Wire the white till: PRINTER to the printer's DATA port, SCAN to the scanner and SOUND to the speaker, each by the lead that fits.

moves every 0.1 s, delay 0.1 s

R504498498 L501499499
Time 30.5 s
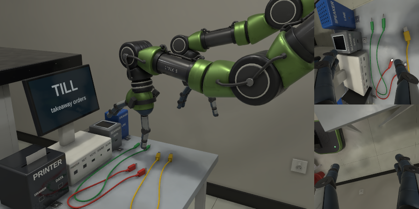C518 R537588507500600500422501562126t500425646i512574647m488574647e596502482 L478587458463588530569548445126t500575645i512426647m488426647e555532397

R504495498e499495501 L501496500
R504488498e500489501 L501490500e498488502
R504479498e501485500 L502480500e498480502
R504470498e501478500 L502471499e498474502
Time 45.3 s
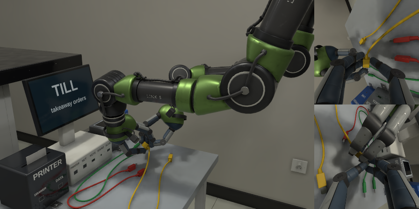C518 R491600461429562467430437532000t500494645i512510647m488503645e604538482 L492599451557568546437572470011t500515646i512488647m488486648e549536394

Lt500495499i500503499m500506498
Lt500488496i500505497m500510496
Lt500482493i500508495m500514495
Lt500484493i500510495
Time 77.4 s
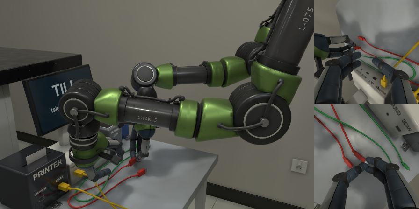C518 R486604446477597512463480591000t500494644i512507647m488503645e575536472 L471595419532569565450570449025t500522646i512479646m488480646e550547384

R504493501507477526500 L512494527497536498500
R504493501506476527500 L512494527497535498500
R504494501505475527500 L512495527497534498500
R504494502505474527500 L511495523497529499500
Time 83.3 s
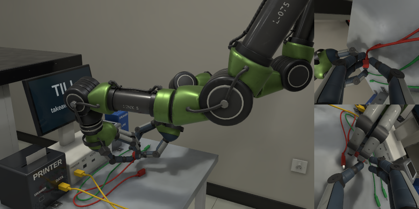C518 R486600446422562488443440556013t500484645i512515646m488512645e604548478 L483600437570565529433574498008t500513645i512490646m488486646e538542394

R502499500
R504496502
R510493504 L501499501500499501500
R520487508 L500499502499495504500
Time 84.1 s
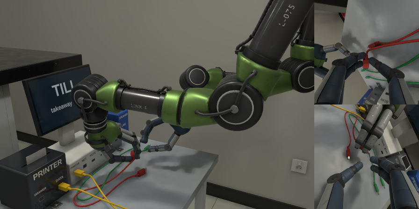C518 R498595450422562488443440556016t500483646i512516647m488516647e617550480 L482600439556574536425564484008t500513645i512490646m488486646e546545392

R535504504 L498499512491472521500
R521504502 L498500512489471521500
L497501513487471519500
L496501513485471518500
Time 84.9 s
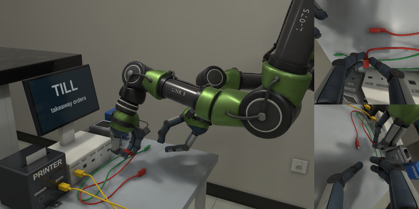C518 R507596451422562488443440556016t500483646i512516647m488516647e626550482 L478601448498597525439518423008t500513645i512490646m488486646e559548394

L489504514488482507500
L487504512492489504500
L488504508
L492502504
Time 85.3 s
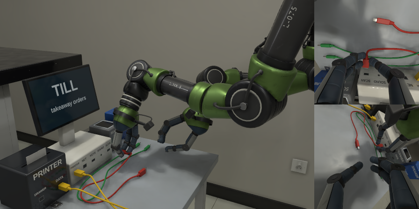C518 R507597451422562488443440556016t500483646i512516647m488516647e626550482 L474603451489599512452505413008t500513645i512490647m488486646e553546401

hold
hold
hold
hold
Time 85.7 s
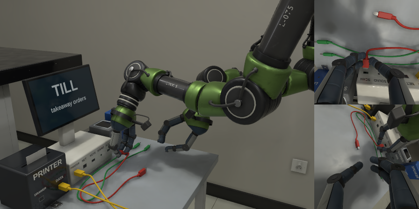C518 R507596451422562488443440556016t500483646i512516647m488516647e626550482 L473603452488599512452505412008t500513645i512490647m488486646e552545402

L498499501499498499500
L495499503498497499500
L493499504498497499500
L493499504
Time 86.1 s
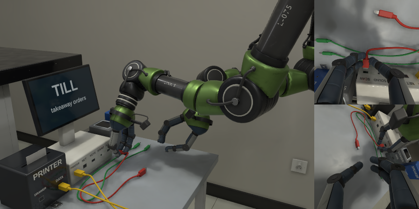C518 R507596451422562488443440556016t500483646i512516647m488516647e626550482 L472603452489599510454504411008t500513645i512490647m488486646e551545403

L495499503
L496499502
L497499502
L497499502
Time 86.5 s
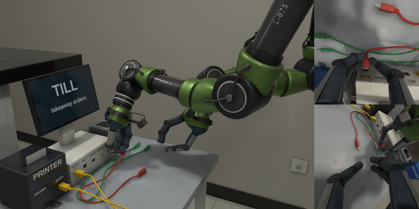C518 R507596451422562488443440556016t500483646i512516647m488516647e626550482 L470603453489599510455504411008t500513645i512490647m488486646e548543406

L496499502
L496498502
hold
hold
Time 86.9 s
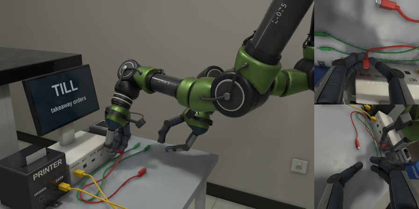C518 R507596451422562488443440556016t500483646i512516647m488516647e626550482 L469603454490599509455504411008t500513645i512490646m488486646e547543406

hold
L498499501
L497499502500501501500
L495499503
L493498504
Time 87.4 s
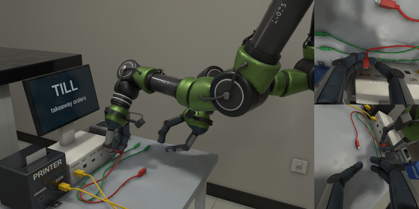C518 R507596451422562488443440556016t500483646i512516647m488516647e626550482 L469603454490599509454503411008t500513645i512490647m488486646e547542407

L492497505501500502500
L491497505
hold
hold
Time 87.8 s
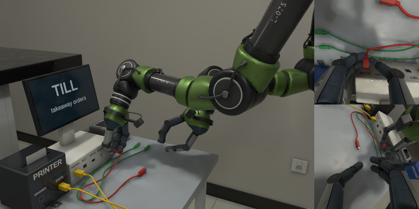C518 R508596451422562488443440556016t500483646i512516647m488516647e626550482 L467603454489599509454503411008t500513645i512490646m488486646e545542408

L498499502
L501499500
L503499499
L504499499
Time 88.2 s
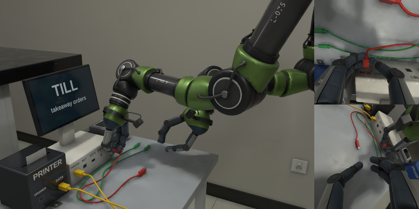C518 R507596451422562488443440556016t500483646i512516647m488516647e626550482 L467603454489599509454503411008t500513645i512490647m488486646e546542408

L504499499
hold
hold
hold
Lt500487494i500510495m500510496
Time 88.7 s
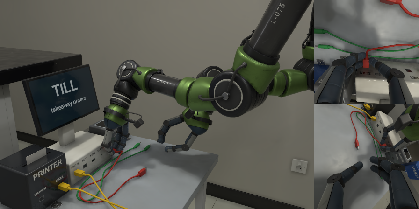C518 R507597451422562488443440556016t500483646i512516647m488516647e626550482 L467603454488599510454503411008t500513645i512490647m488486646e547543407

Lt500495497i500502498m500504498
Lt500504500i500493500m500497500
Lt500507500i500490500m500495500
Lt500507501i500490501m500495501
Li500494500m500497500
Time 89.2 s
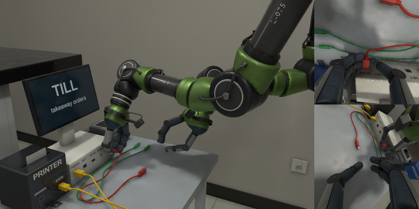C518 R507596451422562488443440556016t500483646i512516647m488516647e626550482 L468603454488599510454503411018t500518645i512484646m488482646e547543407

Lt500502500i500498500
hold
Lt500499500
hold
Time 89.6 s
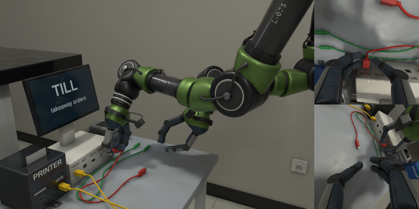C518 R507596451422562488443440556016t500483646i512516647m488516647e626550482 L468603454488599510454503411024t500521645i512480646m488481646e547543407

hold
L502494498t500501500i500499500m500499500
R501499499500501500500 L504488496501502499500
R499500498500504497500 L509479491505506497500
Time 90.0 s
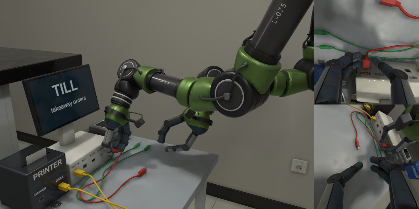C518 R507596451422562488443440556016t500483646i512516647m488516647e626550482 L468602454488599510454503411024t500521645i512480646m488480646e547543407

R496501495500508492500 L514474484510512495500
R491502492499514485500 L518477472515518491500
R487502488499519480500 L520484460518523488500
R484502486498522475500 L520493451520526486500
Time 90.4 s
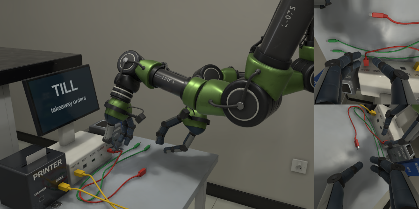C518 R506597450428569495443446562016t500483646i512516647m488516647e622550481 L473595449497597522443517420025t500522645i512479646m488480646e552546400

R483502486497523473500 L519499446520527484500
R482501486496522472500 L518502444519528482500
R483501487496521472500 L518503444517528481500
R483502488495520472500 L518503445515528480500
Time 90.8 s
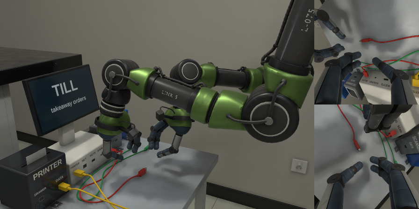C518 R500599445452588508448465578016t500483646i512516647m488516647e604548476 L480595432525588540428544446025t500522645i512479646m488480646e558548389

R485505489494519472500 L518504447513526480500
R486508491493517472500 L515503454510523482500
R487510492492516473500 L512502465507518485500
R489508494493513477500 L508501478504511490500
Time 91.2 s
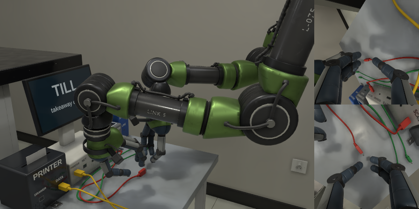C518 R495602441488599508459488590016t500483646i512516647m488516647e579538471 L486596414557572540430568477025t500522645i512479646m488480646e553547385

R493506495494510483500
R497503498496506490500
R500501499
hold
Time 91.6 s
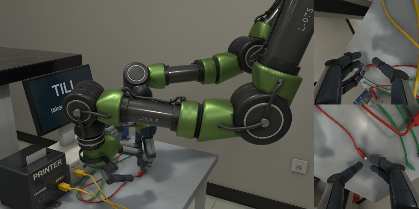C518 R493604440505600504466498594016t500483646i512516647m488516647e569532471 L487596411562569538432571482025t500522645i512479646m488480646e551547385

hold
hold
hold
R501503501
R502507501
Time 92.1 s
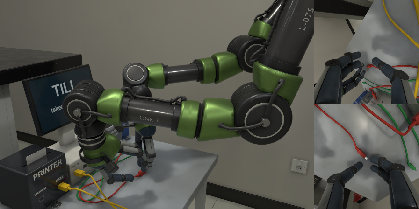C518 R493604440505600503466499594016t500483646i512516647m488516647e568532471 L487596411562569538432571482025t500522645i512479646m488480646e551547385

R502512501
R502515501
R502514501
R502511501
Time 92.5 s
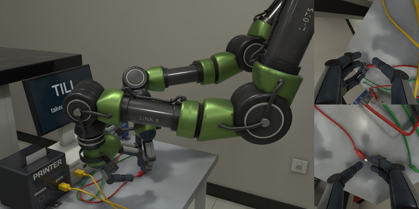C518 R493608440505600503466499594016t500483646i512516647m488516647e567531470 L487596411562569538432571481025t500522645i512479646m488480646e551547385

hold
hold
R501500500
hold
hold
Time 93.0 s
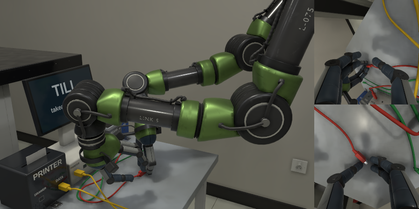C518 R494610440505600503466499594016t500483645i512516647m488516647e567531470 L487596411562569538432571481025t500522645i512479646m488480646e551547385

Ri500499500
Rt500505500i500495500m500495500
hold
Rt500505500i500495500m500495500
Rt500505500i500495500m500495500
Rt500505500i500495500m500495500
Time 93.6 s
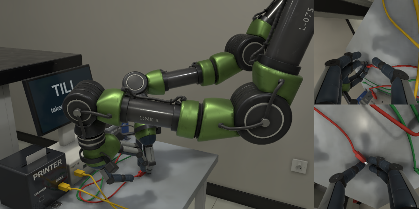C518 R493610440505600503466499594008t500487645i512512647m488512647e567530470 L487596411562569538432571481025t500522645i512479646m488480646e551547385

Rt500505500i500495500m500495500
Rt500501500i500499500m500499500
Rt500504498i500496498m500498499
Rt500507496i500493497m500496498
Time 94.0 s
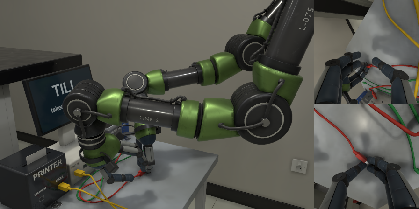C518 R493610440504600503466498594000t500491646i512509647m488507647e567531470 L487596411562569538432571481025t500522645i512479646m488480646e551547385

Rt500510495i500491496m500494497
R502497500
R502494500500499500500i500492497m500495498
R502488500501498503500
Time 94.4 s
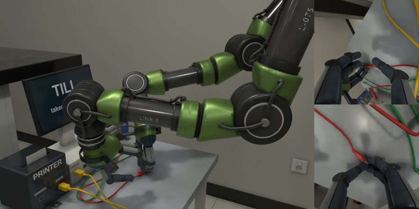C518 R493610440505600503466498594000t500495644i512508646m488504645e567531470 L487596411562569538432571481025t500522645i512479646m488480646e551547385

R502484500503495508500
R503481500505491514500
R504481500506487520500
R504483502507484524500 L500498506
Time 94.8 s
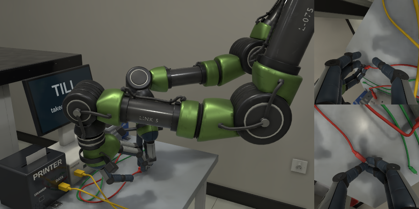C518 R493605440495600507461492592000t500495644i512508646m488503645e575536470 L487596411562569538432571481025t500522645i512479646m488480646e551547385

R502486504507482526500 L497496517
R499490507506481527500 L492494533
R496494511505480528500 L488492550
R494497513504479528500i500491496 L486491556
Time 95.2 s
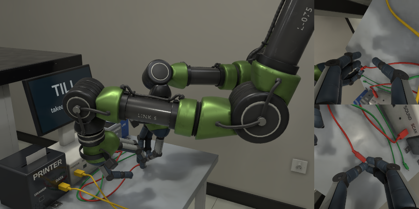C518 R493601441468594509450475583000t500495644i512507646m488503645e586542472 L486595415562569538432571482025t500522645i512479646m488480646e549547386

R494499515503477527500 L487491552
R494499515502476527500 L491493538500500501500
R493499515502475527500 L496496521
R494499513501477524500
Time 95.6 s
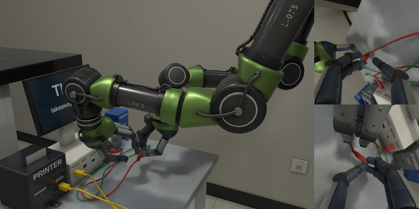C518 R489600446437577498441453566000t500495644i512507646m488503645e600547476 L481593433562569538432571481025t500522645i512479646m488480646e542544392

R495499511501481520500
R497499508500487514500
hold
R500499502500497503500
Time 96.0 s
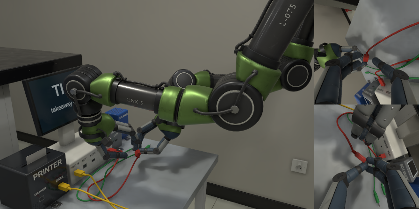C518 R487600448424564485440441554000t500495644i512507646m488503645e604548478 L481593434561569538432571482025t500522645i512479646m488480646e542544392

hold
hold
hold
L505504504502501499500
L508508508504501497500
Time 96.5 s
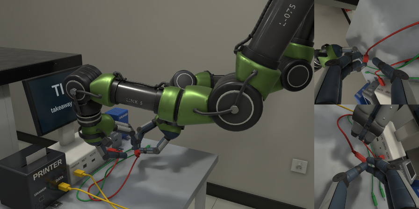C518 R487600449423562483440439552000t500495644i512507646m488503645e605548479 L480593434561569538432571482025t500522645i512479646m488480646e542544392

Rt500505498i500490496 L511513512506502497500
L513515514506501497500
L512514513504501498500
L510510510
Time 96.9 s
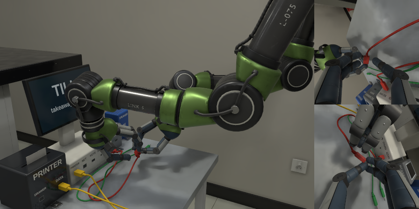C518 R487600449423562483440439552000t500495644i512507646m488503645e605548479 L484597438564565541434574487025t500522645i512479646m488480646e542544392

L507505506
hold
hold
hold
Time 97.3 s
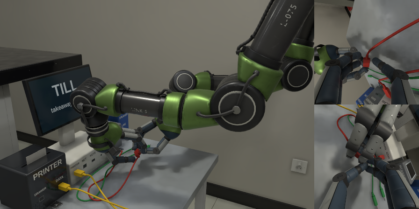C518 R487600449423562483440439552000t500495644i512507646m488503645e605548479 L486599440565564541434575488025t500522645i512479646m488480646e543544392

hold
Lt500495500i500505500m500505500
hold
Lt500495500
Lt500495500i500505500m500505500
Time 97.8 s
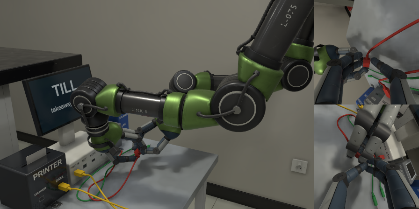C518 R487600449423562483440439552000t500495644i512507646m488503645e605548479 L485599440565564541434575488017t500518645i512483646m488483646e543544392

Lt500495500i500505500m500505500
Lt500497500i500505500m500505500
Lt500501500i500505500m500499500
Li500505500
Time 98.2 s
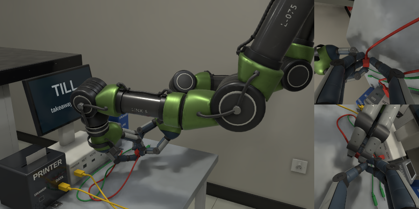C518 R487600449423562483440439552000t500494644i512507646m488503645e605548479 L485599440565564541434575488011t500515646i512488647m488485647e543544392

Li500505500m500499499
Lt500495498i500502499m500504499
Lt500488495i500505497m500509497
Lt500486494i500507496m500511496
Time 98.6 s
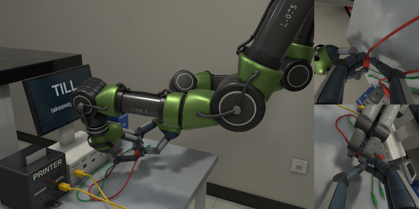C518 R487600449423562483440439552000t500494644i512507646m488503645e605548479 L485599440565564541434575488011t500516646i512490647m488486647e543544392

Lt500488495
hold
Lm500509497
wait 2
R501500500t500503499i500495498m500498499
Rt500501500i500499500m500499500
Rt500498500i500502500m500502500
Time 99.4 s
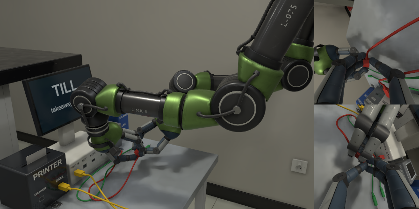C518 R487600449423562483440439552000t500494644i512507646m488503645e605548479 L485599440565564541434575488009t500514645i512490646m488486646e543544392

Rt500497500i500503500m500503500
Rt500496500i500504500m500504500
Rt500492501i500507500m500509501
Rt500490501m500509501
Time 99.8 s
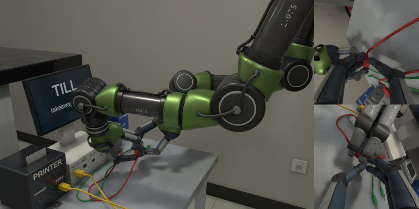C518 R487600449423562483440439552000t500492644i512510647m488506645e605548479 L485599440565564541434575488009t500514645i512490646m488486646e543544392

Rt500493501
Rm500504501
Rm500503501
R504497502
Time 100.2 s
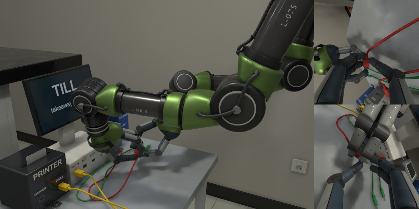C518 R487600449423562483440439552016t500483645i512516647m488515646e605548479 L485599440565564541434575488009t500514645i512490646m488486646e543544392

R508493505
R519488511 L501499503500498502500
R534483518 L501498507499494505500
R549484527 L501497513497489510500
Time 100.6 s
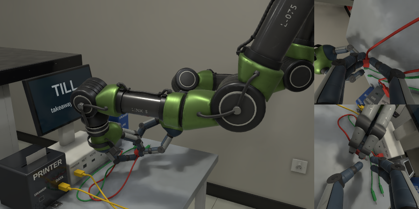C518 R490598451423562483440439552016t500483645i512516647m488516647e607548479 L485599440564564542434574487009t500514645i512490646m488486646e543544392

R561492535 L500496519495483515500
R561500537 L501496524492479518500
R553505533 L500496528491476520500
R537505524 L499497529489475521500
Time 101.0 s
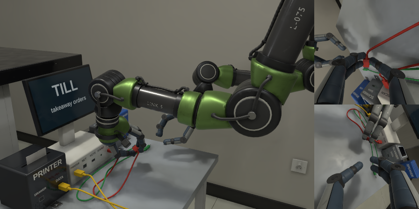C518 R508595462423562483440439552016t500483645i512516647m488516647e625550481 L485599446544576548427561469009t500514645i512490646m488486646e551547392

R521503513 L498498530488474520500
L498499530486474519500
L498501530485474518500
R501500500 L498503530484474517500
